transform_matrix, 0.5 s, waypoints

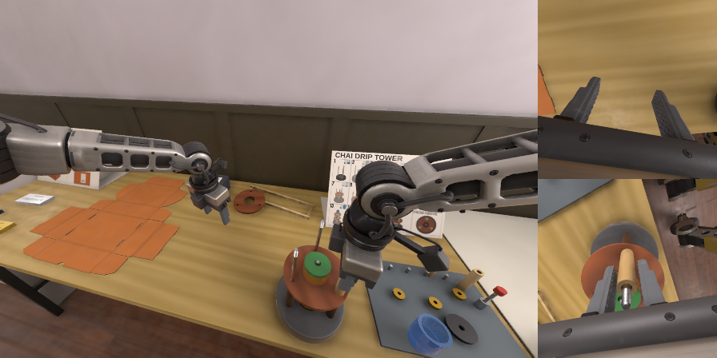R 344 -86 204, 0 0 -100, -98 18 0, 27. L 483 260 162, 14 0 -99, -35 -94 -5, 67. Base. Camera 127 19 551, 82 18 -54, 21 -98 0
right matrix: -0.179 -0.984 0.003 0.344 -0.984 0.179 -0.001 -0.086 0.000 -0.003 -1.000 0.204; gripper: 0.027
left matrix: 0.925 -0.351 0.143 0.483 -0.354 -0.935 -0.002 0.260 0.135 -0.049 -0.990 0.162; gripper: 0.067
base: 0.000 0.000 0.000

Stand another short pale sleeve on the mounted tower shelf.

right matrix: -0.185 -0.983 0.004 0.344 -0.983 0.185 -0.001 -0.086 0.000 -0.004 -1.000 0.222
